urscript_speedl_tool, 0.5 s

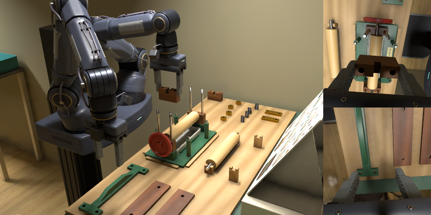R -168 521 814, -1 100 0, 84 1 -54, 62. L 5 429 1072, 0 100 1, -84 0 54, 69. Base. Camera 691, -2 42 91, 100 5 0

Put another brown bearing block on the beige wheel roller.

speedl(in_tool([-0.004, 0.000, 0.002, 0.00, 0.00, 0.00]), a=5) # right
rq_move(111) # right
speedl(in_tool([0.078, -0.008, 0.023, 0.00, 0.00, 0.00]), a=5) # left
rq_move(126) # left
set_base([0.000, 0.000, 0.000])
